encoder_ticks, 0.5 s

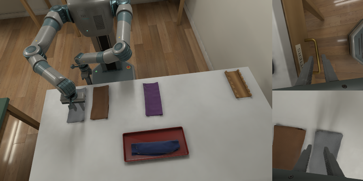R joints 95 15 -93 60 -89 94 -134, 758 -125 952, 0 -9 -100, -2 -100 9, 38. L joints 89 -2 -111 109 68 -77 26, 477 -107 785, 26 0 -97, -97 1 -26, 26. Torso joints 657. Base. Camera 1259 242 1934, -51 1 -86, 11 99 -6
3126,2217,992,2732,1035,3120,525,38,3066,2029,781,3293,2819,1178,2349,26,657,0,0,2048

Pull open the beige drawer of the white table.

3127,2217,992,2733,1035,3120,525,38,3036,2028,760,3265,2788,1195,2338,26,657,0,0,2048
